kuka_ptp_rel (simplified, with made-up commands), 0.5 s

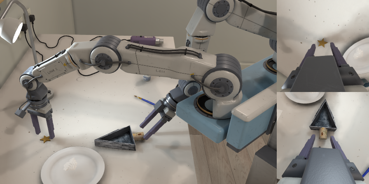R joints -61 57 120 -2 -37 0, 517 256 42, 29 57 -77, 89 -45 0, 54. L joints 38 79 43 0 58 -101, 746 555 33, 0 0 -100, -88 -47 0, 53. Torso joints 822. Camera -142 832 824, 64 -52 -57, -63 -78 1

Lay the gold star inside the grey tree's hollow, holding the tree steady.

R: PTP_REL {A1 -0.22, A2 3.20, A3 -4.33, A4 0.18, A5 1.13, A6 0.05}
L: PTP_REL {A1 -0.10, A2 1.90, A3 -1.32, A4 0.00, A5 -0.58, A6 0.09}
